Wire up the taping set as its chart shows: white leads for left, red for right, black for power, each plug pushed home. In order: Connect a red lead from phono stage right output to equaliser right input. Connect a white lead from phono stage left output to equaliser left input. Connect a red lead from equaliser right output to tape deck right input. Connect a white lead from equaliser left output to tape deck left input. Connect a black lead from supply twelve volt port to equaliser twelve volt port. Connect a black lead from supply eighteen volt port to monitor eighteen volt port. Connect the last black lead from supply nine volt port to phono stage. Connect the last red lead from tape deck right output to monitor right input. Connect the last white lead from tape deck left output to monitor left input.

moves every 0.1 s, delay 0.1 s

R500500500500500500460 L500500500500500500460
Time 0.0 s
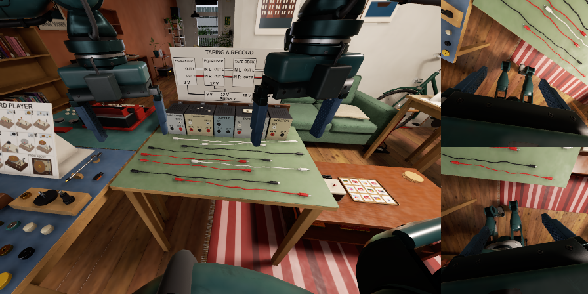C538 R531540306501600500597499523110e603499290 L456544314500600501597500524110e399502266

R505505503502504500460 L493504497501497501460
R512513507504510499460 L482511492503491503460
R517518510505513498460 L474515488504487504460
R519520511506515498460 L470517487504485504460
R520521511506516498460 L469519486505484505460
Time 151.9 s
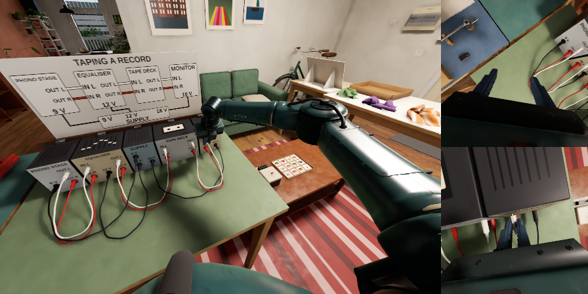C538 R484602387483592537591500541011e555542325 L372580272460590518541500591070e373550193

R496500512
L499501502
R497500510
R498499508503500502500
R499499506
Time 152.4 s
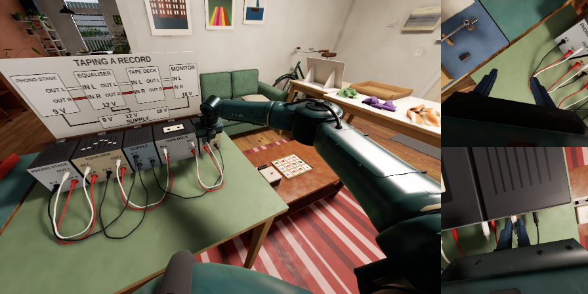C538 R484602387484592535591500541011e553543325 L372580272460590518541500591070e373550193

R499499506502500501500
hold
hold
R500499503502500501510
R501497500
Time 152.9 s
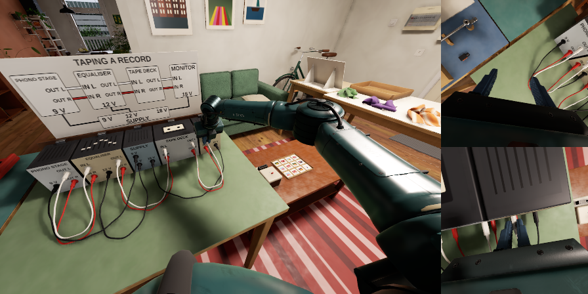C538 R484602387484592535591500541011e554542325 L372580272460590518541500591070e373550193

R503489493
R506478487
R514474479501501500500
R523475473500503500500
R533482471500505500500
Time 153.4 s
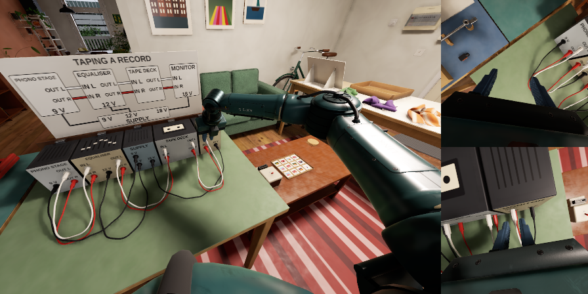C538 R488594382483591538591500541021e562537324 L372580272460590518541500591070e373550193

R538488471500507500540
R541491472500510500540
R541490473500512500540
R541489473499513499535
R542489473499514499500
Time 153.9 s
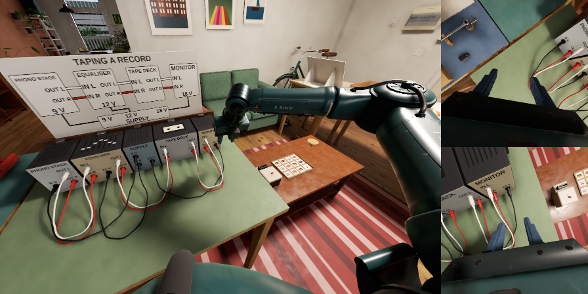C538 R508586366489591541597500526044e585531318 L372580272460590518541500591070e373550193

R542489473500514500500
R542488474500514500500
R541488473500515499500
R541488473500515499500e529496476
R542490473500515500500e529498473
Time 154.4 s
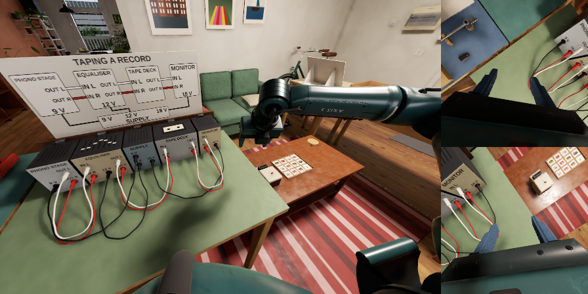C538 R531579352500590543600500500070e603529307 L372580272460590518541500591070e373550193

R541495474500515500500
R534504478500513499500
R524511484500510499500
R513509492
R504503497500502500500
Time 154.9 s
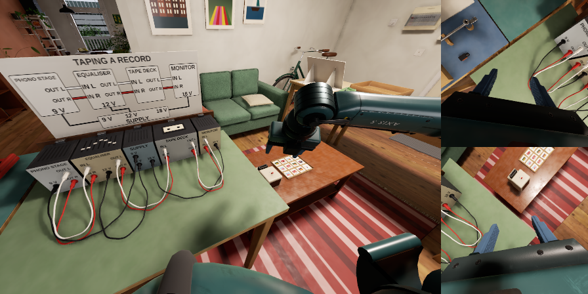C538 R550579339511590543597500475070e617532294 L372580272460590518541500591070e373550193

hold
R500500500
hold
hold
hold
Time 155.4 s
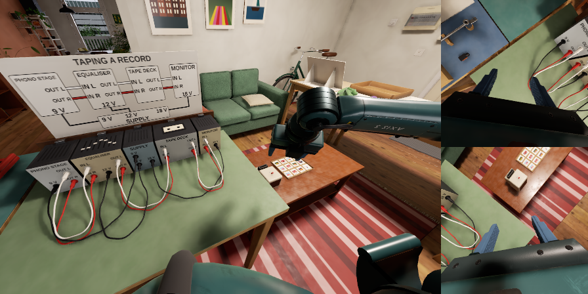C538 R551580339511590543597500474070e617532294 L372580272460590518541500591070e373550193

hold
hold
hold
hold
hold
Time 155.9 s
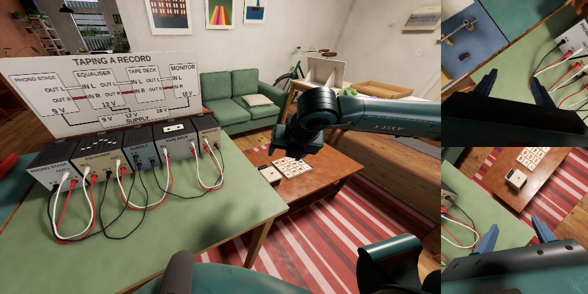C538 R551580339512590543597500474070e617532294 L372580272460590518541500591070e373550193

done
